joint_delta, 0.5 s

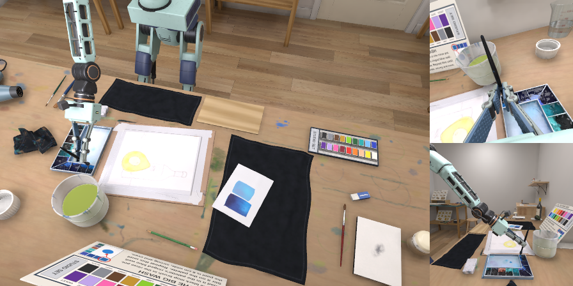R joints 12 55 17 90 5 -15 -21, 793 28 96, 78 10 -62, 12 -99 -1, 8. Torso joints 326. Base. Camera 1142 615 936, -52 -17 -84, -28 96 -2

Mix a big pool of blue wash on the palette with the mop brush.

R587493546593430438506492 B500500500
